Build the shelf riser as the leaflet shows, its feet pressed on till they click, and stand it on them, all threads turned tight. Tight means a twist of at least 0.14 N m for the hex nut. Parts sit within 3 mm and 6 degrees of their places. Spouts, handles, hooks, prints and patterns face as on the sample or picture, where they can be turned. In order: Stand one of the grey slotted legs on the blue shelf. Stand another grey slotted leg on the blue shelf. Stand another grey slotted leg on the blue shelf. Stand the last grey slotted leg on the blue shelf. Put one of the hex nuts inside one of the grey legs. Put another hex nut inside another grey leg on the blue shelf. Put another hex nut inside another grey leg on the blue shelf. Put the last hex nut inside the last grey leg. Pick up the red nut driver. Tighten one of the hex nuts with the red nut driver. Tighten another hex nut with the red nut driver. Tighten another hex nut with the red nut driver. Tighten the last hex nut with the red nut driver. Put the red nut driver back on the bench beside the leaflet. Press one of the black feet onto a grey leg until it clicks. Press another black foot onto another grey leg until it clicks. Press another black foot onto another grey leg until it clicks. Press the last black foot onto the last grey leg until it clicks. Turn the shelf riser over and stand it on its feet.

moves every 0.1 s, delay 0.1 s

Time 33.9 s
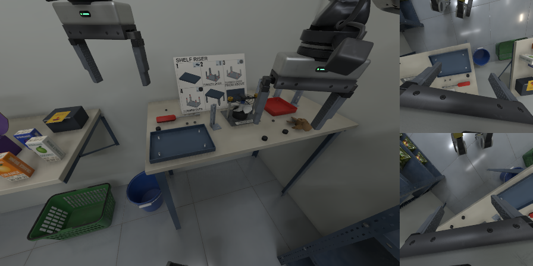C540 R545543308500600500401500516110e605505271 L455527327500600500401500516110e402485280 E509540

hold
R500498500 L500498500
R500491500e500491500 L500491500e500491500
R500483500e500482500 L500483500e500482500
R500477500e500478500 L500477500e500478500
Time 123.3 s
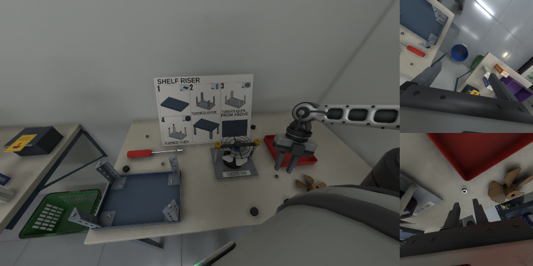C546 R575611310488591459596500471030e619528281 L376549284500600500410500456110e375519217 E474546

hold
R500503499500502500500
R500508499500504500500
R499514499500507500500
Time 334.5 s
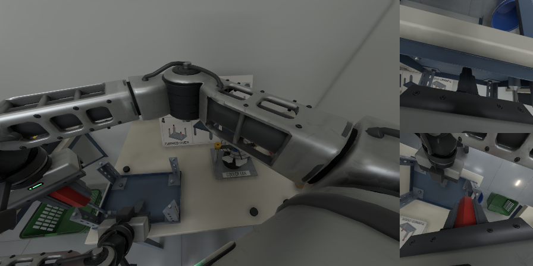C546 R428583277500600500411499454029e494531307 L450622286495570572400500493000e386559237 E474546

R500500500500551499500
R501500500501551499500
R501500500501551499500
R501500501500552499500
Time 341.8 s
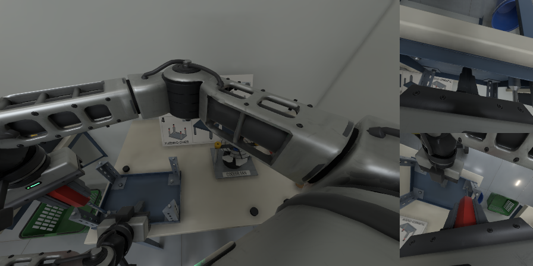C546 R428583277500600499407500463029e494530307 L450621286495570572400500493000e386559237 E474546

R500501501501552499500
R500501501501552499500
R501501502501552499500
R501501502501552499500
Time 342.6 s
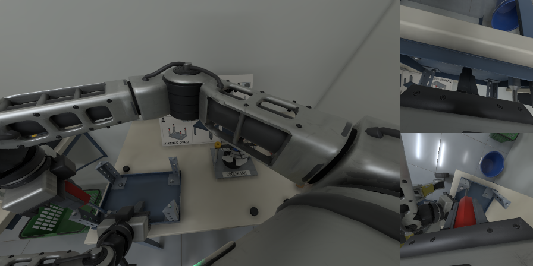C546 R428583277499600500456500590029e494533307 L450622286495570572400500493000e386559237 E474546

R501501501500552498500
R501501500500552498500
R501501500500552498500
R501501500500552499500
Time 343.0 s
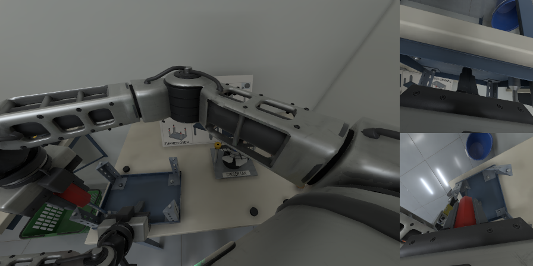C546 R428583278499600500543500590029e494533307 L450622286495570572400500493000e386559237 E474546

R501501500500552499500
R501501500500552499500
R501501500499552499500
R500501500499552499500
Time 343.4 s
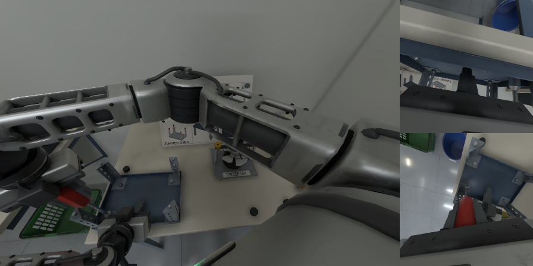C546 R428583278499600500594501533029e494533307 L450622286495570572400500493000e386559237 E474546

R500501500499552499500
R500501499500547499500e499506498
R500501499500539499500
R500501500499526499500
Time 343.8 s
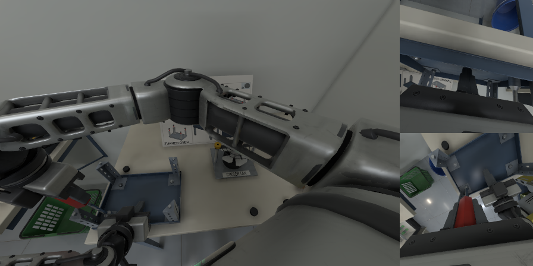C546 R428583277500600501593501464029e493535307 L450622286495570572400500493000e386559237 E474546

R500501500499511500500
hold
hold
R500501500500500499517
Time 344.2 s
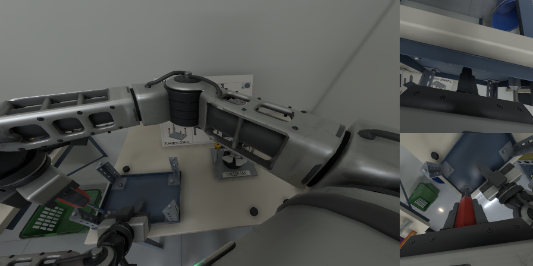C546 R428583278500600500589501455029e494535307 L450622286495570572400500493000e386559237 E474546

hold
hold
hold
R499500500499497500500
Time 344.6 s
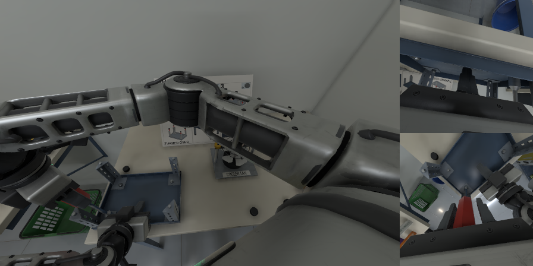C546 R428583277500600501589500455046e493535307 L450622286495570572400500493000e386559237 E474546

R499500500499484500500
R500500500500470500500
R500500501500459500500
R500500501500452500500
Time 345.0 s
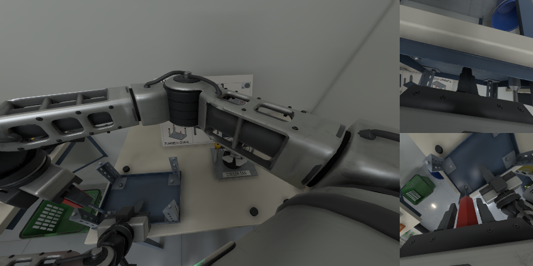C546 R428583277500600500599500485046e493534307 L450622286495570572400500493000e386559237 E474546

R500500501500449500500
R500500500500448500500
R499500500500448500500
R499500500500448500500
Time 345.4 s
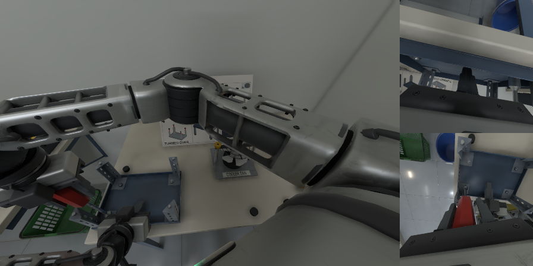C546 R428583277500600500581500559046e493533307 L450622286495570572400500493000e386559237 E474546

R500500500500449500500
R500500500500450500500
R500500500500457500500
R500500500499467500500
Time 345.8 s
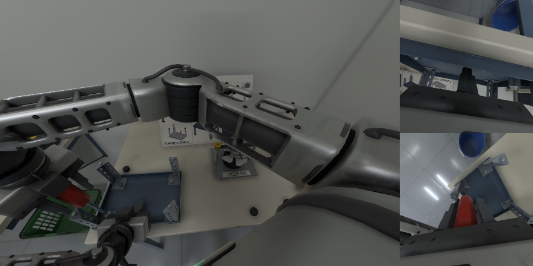C546 R428583277500600500511500599046e493532307 L450622286495570572400500493000e386559237 E474546

R500501501499482500500
R499501501500494500500
hold
R500500500
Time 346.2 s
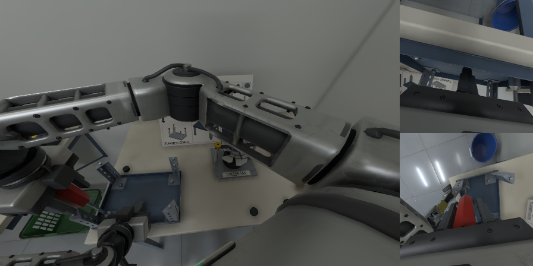C546 R428583277500600500494500600046e493532307 L450622286495570572400500493000e386559237 E474546

R500500500500501500460
R500500501500501500460
R500500501500500500460
hold
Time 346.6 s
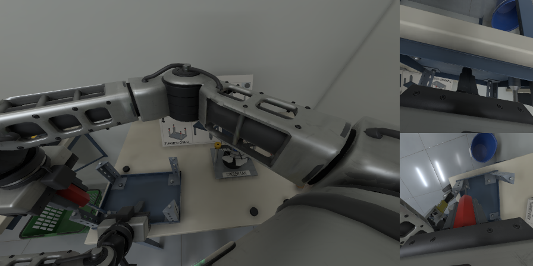C546 R428583277500600500495500600029e494532307 L450622286495570572400500493000e386559237 E474546

R500500500500502500500
R500500500500511500500
R500500500500520500500
R500500501500524500500e500504500
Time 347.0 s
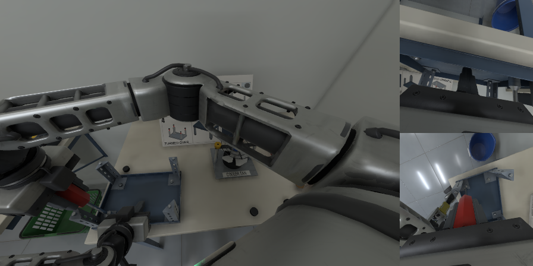C546 R428583277500600500511500599029e494532307 L450622286495570572400500493000e386559237 E474546

R499500501500523500500
R499500501500514500500
R500500500501505500500
R500500500
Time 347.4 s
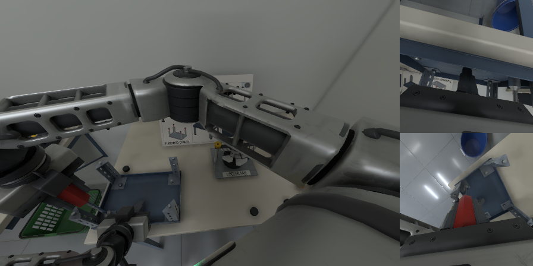C546 R428583277500600500533500594029e494532307 L450621286495570572400500493000e386559237 E474546

hold
hold
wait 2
R500500502
hold
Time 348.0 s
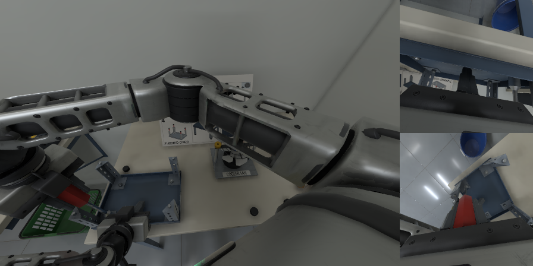C546 R428583277500600499532501595029e494532307 L450621286495570572400500493000e386559237 E474546

hold
hold
R499500501501511500500
R500500501501521500500
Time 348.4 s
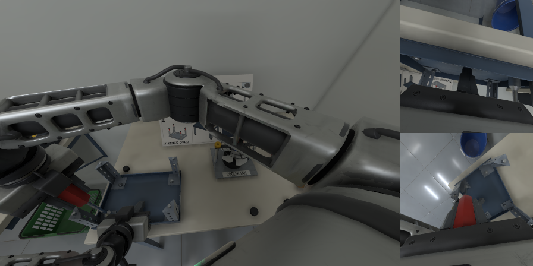C546 R428583277500600499543501590029e494533307 L450621286495570572400500493000e386559237 E474546

R500500501501525500500
R500500501501523500500
R500500501501514500500
hold
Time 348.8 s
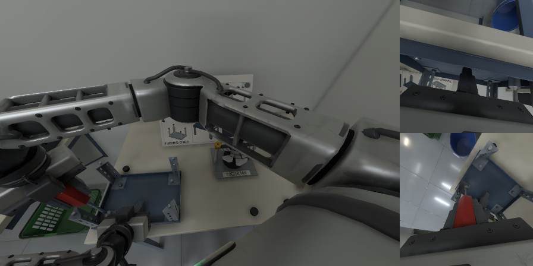C546 R428583277500600499565501576029e494533307 L450621286495570572400500493000e386559237 E474546

hold
R499500501501511499500
R499500501501521499500
R500500501501525500500
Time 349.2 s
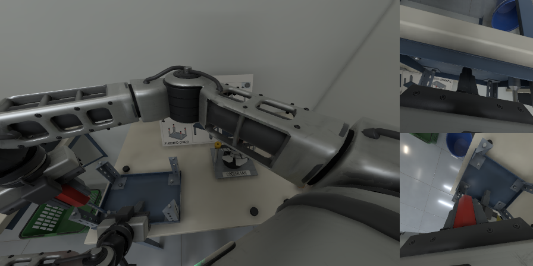C546 R428583277500600499577500564029e494533307 L450621286495570572400500493000e386559237 E474546

R501500501501523500500
R500500502501514500500
hold
hold
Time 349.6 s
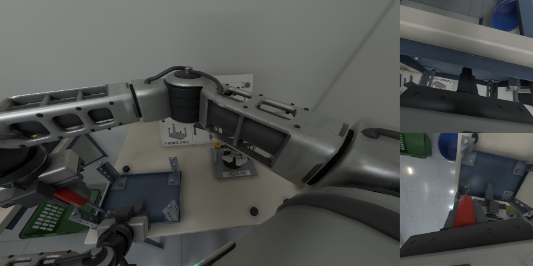C546 R428583278500600499589501546029e494533307 L450621286495570572400500493000e386559237 E474546

R500500501
R500500501502502499500
R500500501501511499500
R500500501501520500500
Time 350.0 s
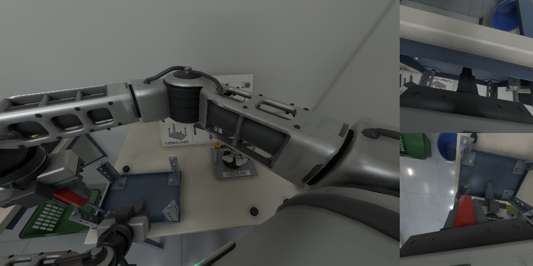C546 R428583277500600499592501539029e494533307 L450621286495570572400500493000e386559237 E474546

R500500501501524500500
R500500501501523499500
R500500501501514499500
hold
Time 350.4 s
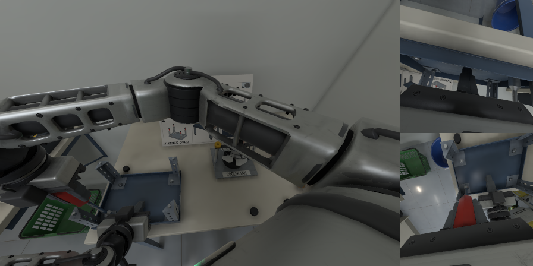C546 R428583277500600499600500509029e494533307 L450621286495570572400500493000e386559237 E474546

hold
R501500501501511499500
R500500501501522499500e500503499
R500500501501525499500
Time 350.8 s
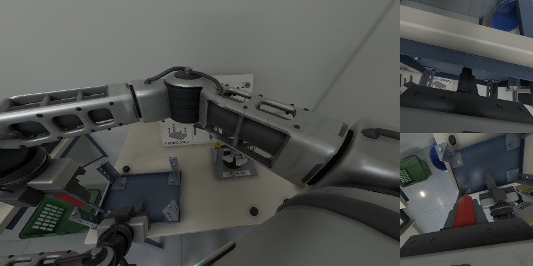C546 R428583277499600499599500488029e494534307 L450621286495570572400500493000e386559237 E474546

R500500501501523499500
R501500501501514499500
hold
hold
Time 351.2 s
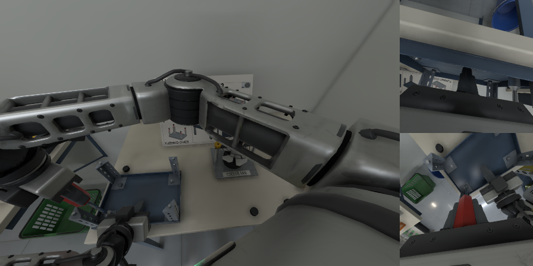C546 R428583277499600499596500471029e494534307 L450621286495570572400500493000e386559237 E474546

R501500501501510499500
R501500501501521499500
R500500501501525499500
R500500501501523499500
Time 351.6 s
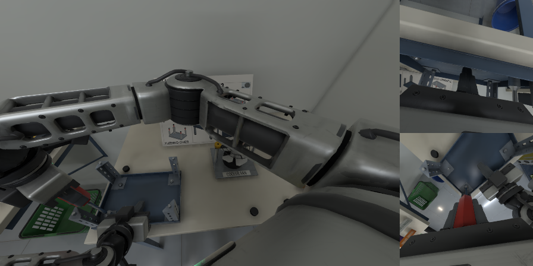C546 R428583277499600499585500447029e494535307 L450621286495570572400500493000e386559237 E474546

R501500501501514499500
hold
hold
hold
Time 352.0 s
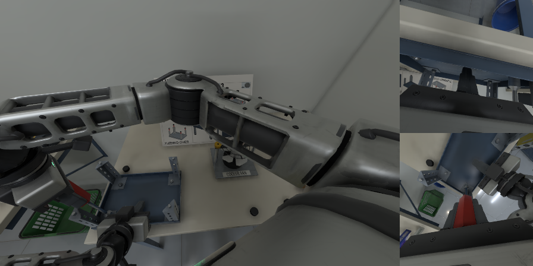C546 R428583277499600499578500437029e494535307 L450621286495570572400500493000e386559237 E474546

R500500501501500498517
hold
R500500500
hold
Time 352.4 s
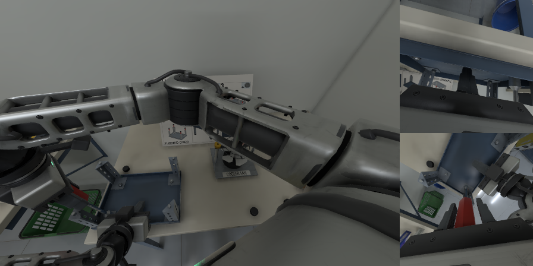C546 R428583278500600500578500437046e494534307 L450621286495570572400500493000e386559237 E474546

R500500500500491500500
R500500500500477500500
R499500500500464500500
R499500500500454500500
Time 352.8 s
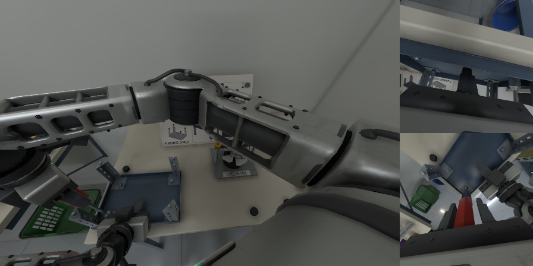C546 R428582278500600500596500473046e493534307 L450621286495570572400500493000e386559237 E474546

R500501500500450500500
R500501501500449500500
R500500501500448500500
R500500500500448500500
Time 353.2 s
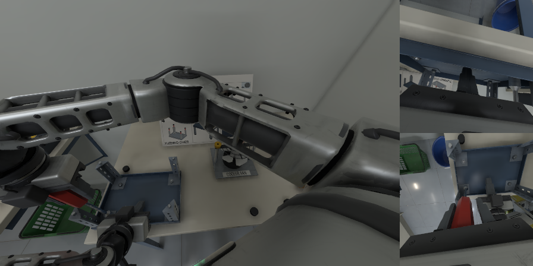C546 R428583278500600500587500550046e494532307 L450621286495570572400500493000e386559237 E474546

R500500500500448500500
R499500500500449500500
R499500500500454500500
R500500500500461500500
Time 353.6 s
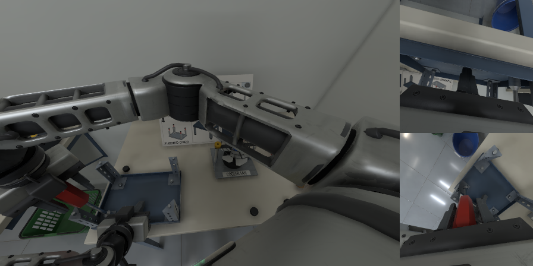C546 R428583278500600500538500592046e493531307 L450621286495570572400500493000e386559237 E474546

R500500501500474500500
R500501501500489500500
hold
hold
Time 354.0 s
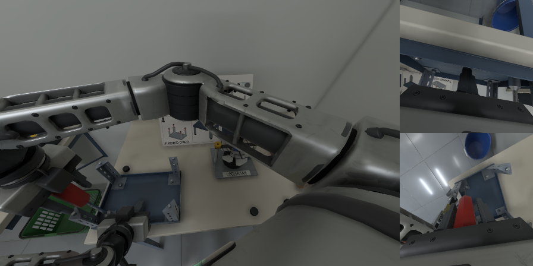C546 R428583278500600500515500599046e494531307 L450621286495570572400500493000e386559237 E474546

R500500500500500500460
R500500500500500500460e500503500
R500500501500500500469e500503500
Re500501500
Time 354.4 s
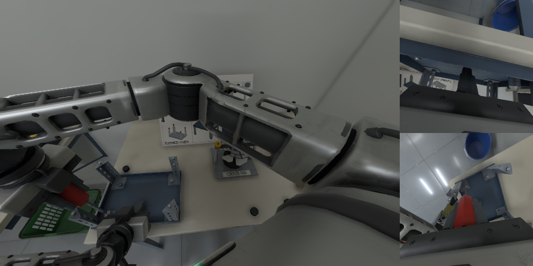C546 R428583278500600500515500599029e494532307 L450621286495570572400500493000e386559237 E474546

R500500501500502500500
R500500501500511500500
R499500501500520500500
R499500500500524499500
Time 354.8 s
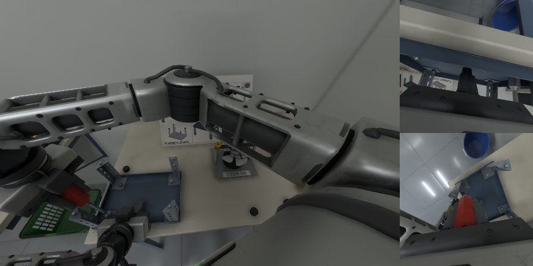C546 R428583278500600499535501594029e494533307 L450622286495570572400500493000e386559237 E474546

R500500500501523500500
R500500500501514500500
hold
hold
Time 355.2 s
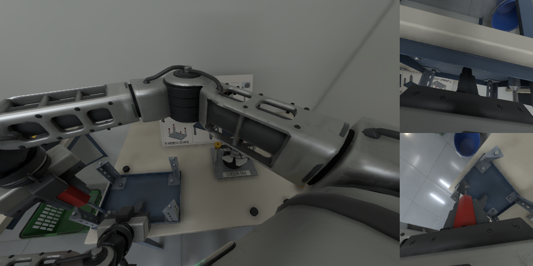C546 R428583277500600499551500586029e494533307 L450622286495570572400500493000e386559237 E474546

hold
R500500501501511500500
R500500501501522500500
R500500501500525500500
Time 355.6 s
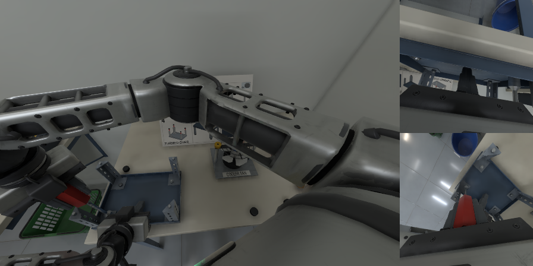C546 R428583277500600499568500573029e494533307 L450622286495570572400500493000e386559237 E474546

R500500501500523500500
R500500501501514500500
hold
hold
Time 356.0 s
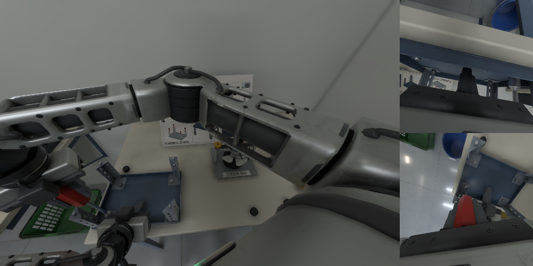C546 R428583277500600499580501560029e494533307 L450622286495570572400500493000e386559237 E474546

hold
R500500501501511500500
R500500501501522499500
R500500501501525499500
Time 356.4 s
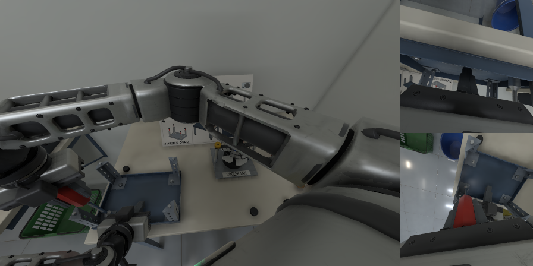C546 R428583277500600499591501542029e494533307 L450622286495570572400500493000e386559237 E474546

R500500501501523500500
R500500501501514500500
hold
hold
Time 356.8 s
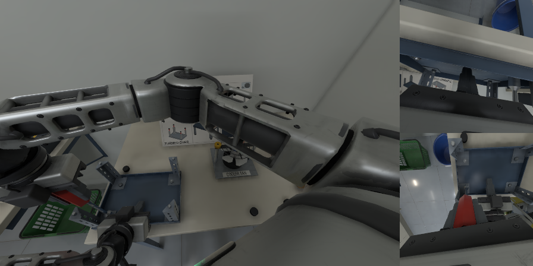C546 R428583277500600499597501526029e494533307 L450622286495570572400500493000e386559237 E474546

R500500501501510499500
R500500501501521499500e500503499
R500500501501525499500
R500500501501523499500
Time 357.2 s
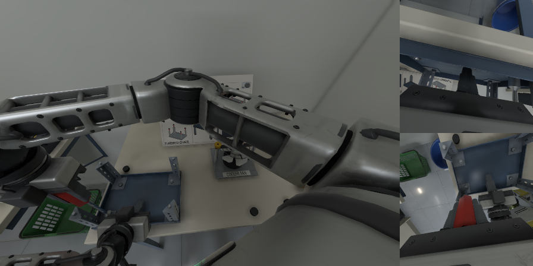C546 R428583277500600499600500501029e494534307 L450621286495570572400500493000e386559237 E474546

R500500501501514500500
hold
hold
R500500501501511499500
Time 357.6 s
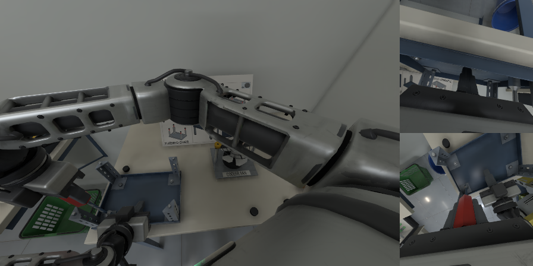C546 R428583277499600499599500488029e494534307 L450621286495570572400500493000e386559237 E474546

R500500501501522499500
R501500501501525499500
R501500501501523499500
R501500501501514499500
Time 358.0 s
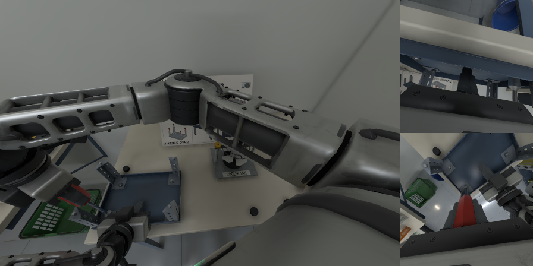C546 R428583277499600499588500453029e494534307 L450621286495570572400500493000e386559237 E474546

hold
hold
R500500502501500499517
hold
